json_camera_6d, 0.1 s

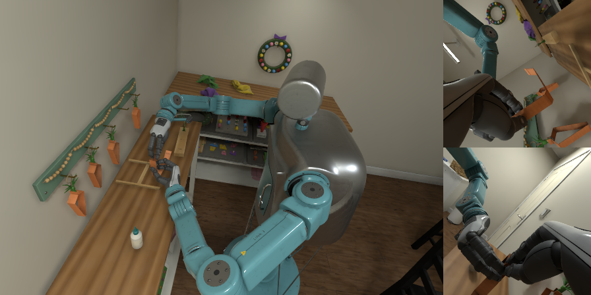R -235 29 876, -22 96 16, -12 14 -98, 0, tips 15 39 125, 21 50 125, 4 51 125. L -245 75 883, -89 -31 33, -45 67 -59, 0, tips 15 -42 122, 20 -51 123, 3 -53 123. Base. Camera 825, 14 -77 -62
{"right": {"position": [-0.235, 0.029, 0.876], "rotation": [0.969, 0.231, -0.086, -0.120, 0.138, -0.983], "gripper": 0.000, "thumb": [0.015, 0.039, 0.125], "index": [0.021, 0.050, 0.125], "middle": [0.004, 0.051, 0.125]}, "left": {"position": [-0.245, 0.075, 0.883], "rotation": [0.037, 0.671, 0.741, -0.454, 0.671, -0.586], "gripper": 0.000, "thumb": [0.015, -0.042, 0.122], "index": [0.020, -0.051, 0.123], "middle": [0.003, -0.053, 0.123]}, "base": [0.000, 0.000, 0.000]}

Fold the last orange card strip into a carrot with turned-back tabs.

{"right": {"position": [-0.235, 0.029, 0.876], "rotation": [0.970, 0.228, -0.088, -0.121, 0.135, -0.983], "gripper": 0.000, "thumb": [0.016, 0.049, 0.122], "index": [0.021, 0.047, 0.124], "middle": [0.004, 0.050, 0.124]}, "left": {"position": [-0.245, 0.075, 0.883], "rotation": [0.036, 0.670, 0.742, -0.455, 0.672, -0.585], "gripper": 0.000, "thumb": [0.016, -0.065, 0.111], "index": [0.019, -0.027, 0.108], "middle": [0.005, -0.044, 0.118]}, "base": [0.000, 0.000, 0.000]}
